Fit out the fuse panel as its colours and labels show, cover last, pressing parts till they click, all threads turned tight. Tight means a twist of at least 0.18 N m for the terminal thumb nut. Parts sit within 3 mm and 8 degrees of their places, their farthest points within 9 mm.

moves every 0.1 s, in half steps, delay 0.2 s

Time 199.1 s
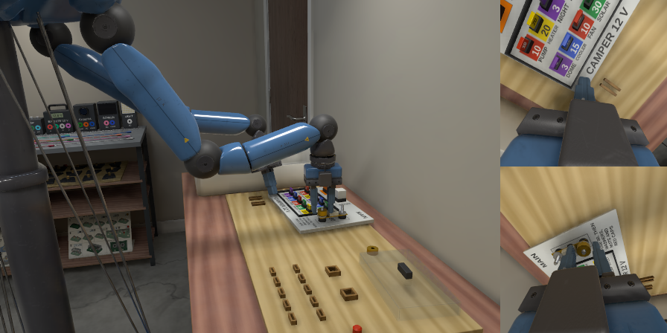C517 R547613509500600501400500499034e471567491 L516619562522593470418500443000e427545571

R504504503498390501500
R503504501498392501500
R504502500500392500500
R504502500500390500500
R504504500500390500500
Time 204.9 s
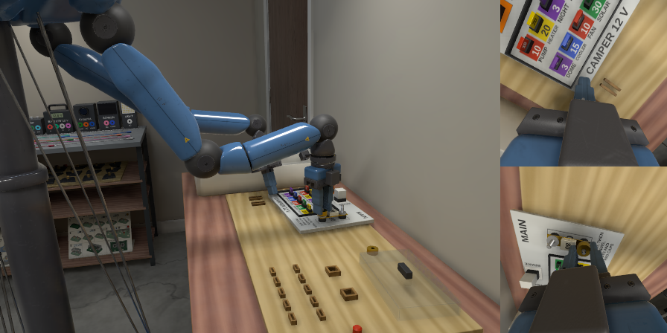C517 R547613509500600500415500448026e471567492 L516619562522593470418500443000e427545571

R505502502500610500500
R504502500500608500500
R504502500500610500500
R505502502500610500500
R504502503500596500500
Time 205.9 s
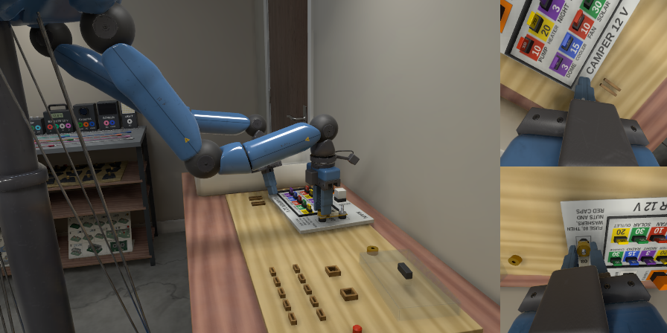C517 R547613509500600500461500592026e471567491 L516619562522593470418500443000e427545571

R504502500500500500509
hold
hold
R503504501500498500500
R503504501500476500500
R503504501500448500500
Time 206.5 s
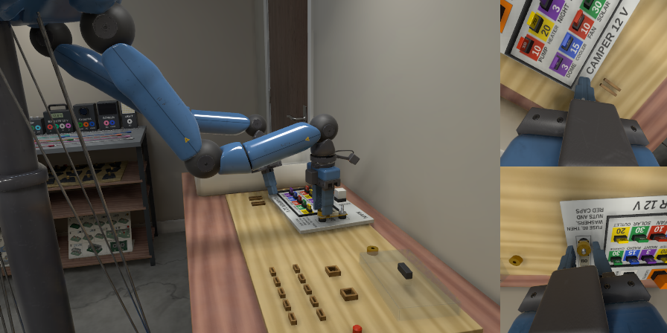C517 R547613509500600500461500592035e471567491 L516619562522593470418500443000e427544571

R503504501500422500500
R504504500500402500500
R505502502498394501500
R505502502498390501500
R503502501500390500500
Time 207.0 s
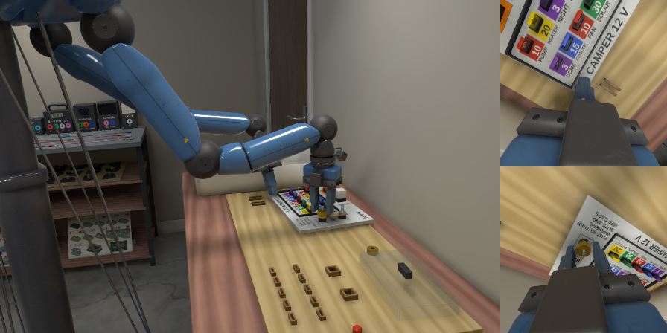C517 R547613509501600501418500558035e471568491 L516619562522593470418500443000e427545571

R503502501500390500500
R503504501500390500500
R504504500501390502500
R504502500499390503500
R504502500498390501500
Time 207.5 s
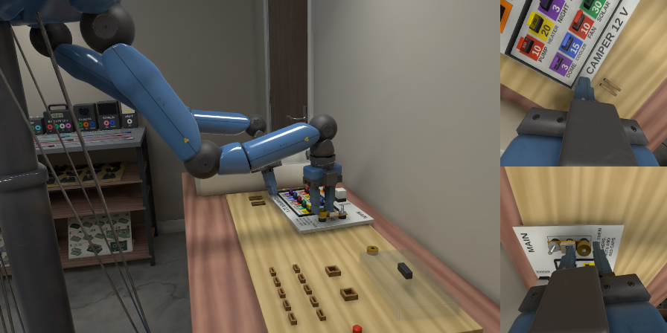C517 R547613509501600500414501449035e471568491 L516619562522593470418500443000e427544571

R503502501500390500500
R503502501500392500500
R504504500500392500500 L499520498
R505504502500390500500
R504502503500390500500
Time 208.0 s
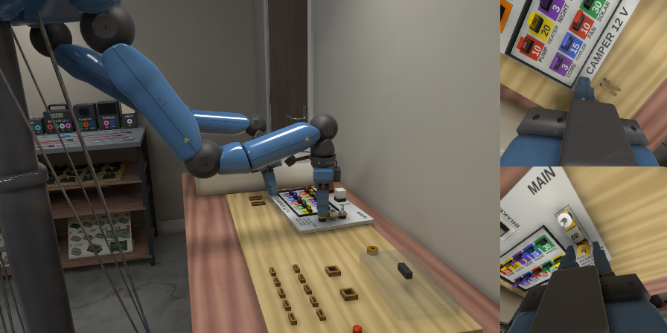C517 R547613509500600500489500401035e471567491 L516619562522593470418500443000e427545571

R503502501500390500500
R503504501498390501500
R504504500498390501500
R505502502500390500500
R504502500500390500500
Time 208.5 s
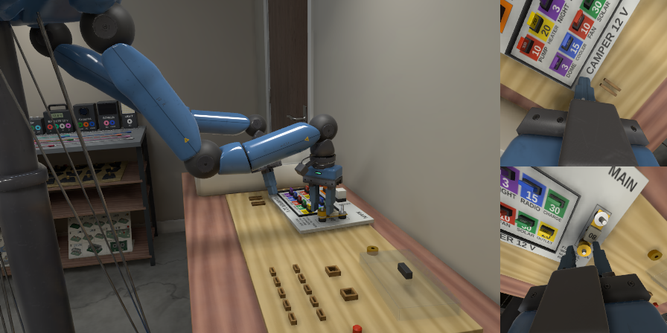C517 R547613509500600500587500450035e471567491 L516619562522593470418501443000e427545571

R503502501500390500500
R503504501500392500500
R504504500500390500500
R504502500498390501500
R505502502498390501500
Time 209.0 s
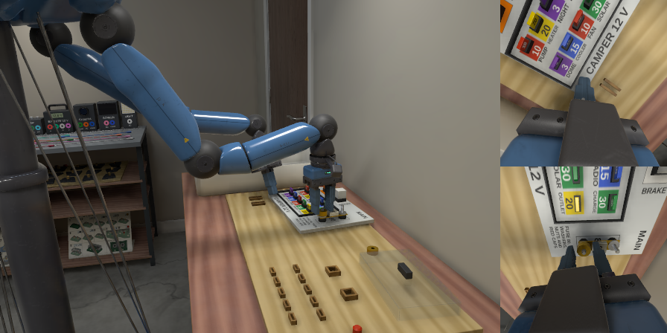C517 R547613509500600500587499549035e471567491 L516619562522593470418501443000e427545571

R504504503500392500500
R503504501500406500500
R504502500500424500500
R504502500500454500500
R504502500501482502500
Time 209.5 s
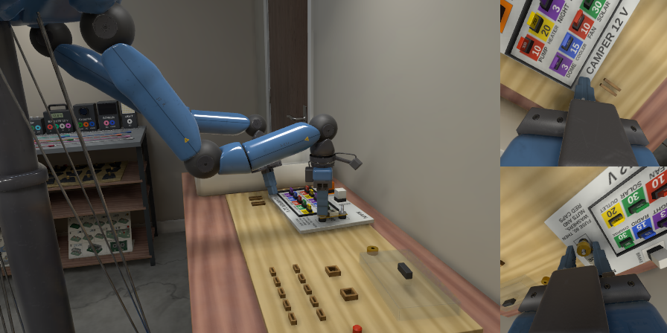C517 R547613509500600500509500600035e471567491 L516619562522593470418501443000e427545571

hold
hold
R503504501500502500465
hold
hold
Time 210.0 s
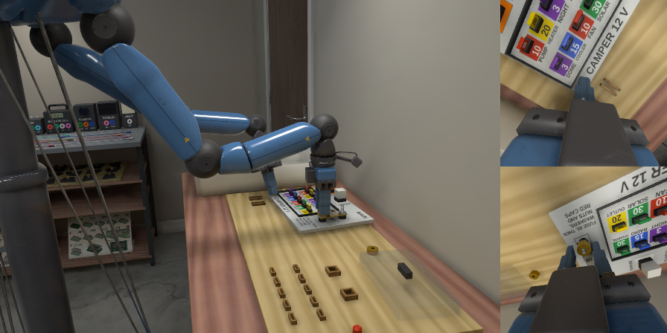C517 R547613509500600501495499600035e471567491 L516619562522593470418501443000e427545571

hold
hold
hold
hold
hold
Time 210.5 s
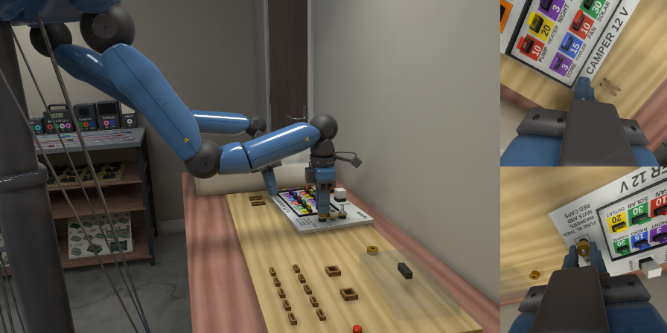C517 R547613509500600501496499600024e471567491 L516619562522593470418501443000e427545571

hold
R505504502498522501500
R505504502498552501500
R505504502500578500500
R505504502500598500500
R505504502500608500500
R504504500500610500500
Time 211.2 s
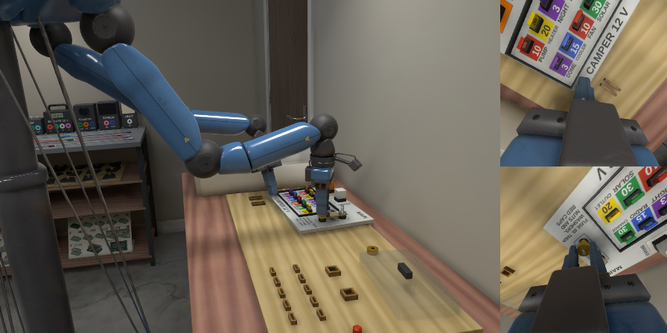C517 R547613509500600500539500592024e471567491 L516619562522593470418501443000e427545571

R504504500500610500500
R505504502500610500500
R505504502500610500500
R505504502500610500500
R505504502500610500500
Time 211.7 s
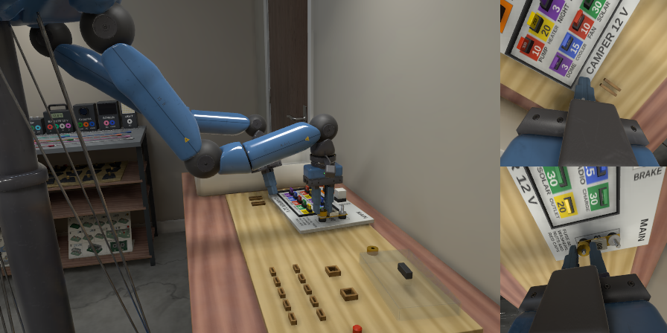C517 R547613509500600500599500512024e471567491 L516619562522593470418501443000e427545571

R505504502500608500500
R505504502500608500500
R505504502500610500500
R505504502500610500500
R505504502500610500500
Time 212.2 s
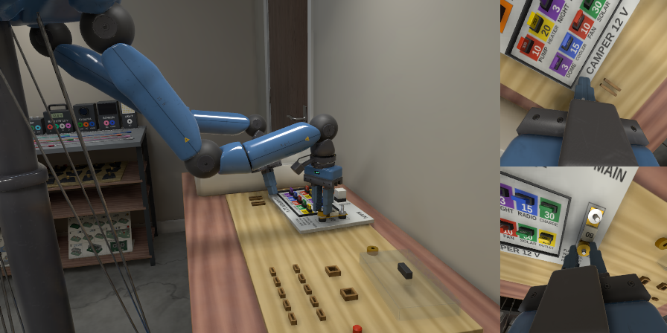C517 R547613509500600500561500421024e471567491 L516619562522593470418501443000e427545571

R505504502500610500500
R505504502500610500500
R505504502500610500500
R505504502500610500500
R505504502500610500500
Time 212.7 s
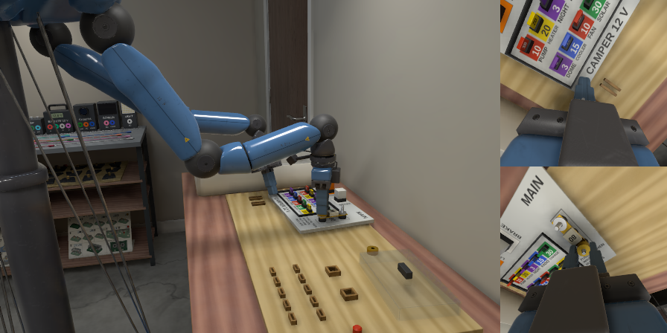C517 R547613509500600500462500408024e471567492 L516619562522593470418501443000e427545571

R505504502500610500500
R505504502500610500500
R505504502500610500500
R505504502500610500500
R505504502500610500500
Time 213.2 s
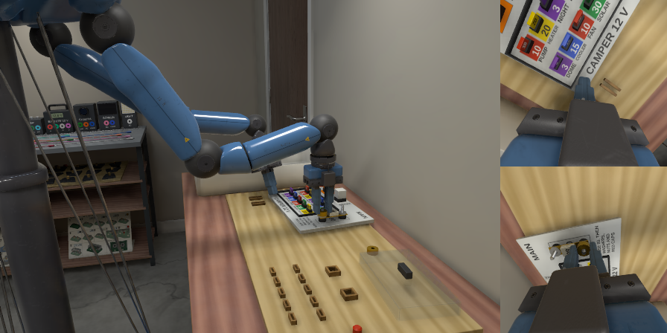C517 R547613509500600500401500487024e471567491 L516619562522593470418501443000e427545571

R505504502500610500500
R505504502500608500500
R505504502500596500500
R505504502500578500500
R505504502500546500500
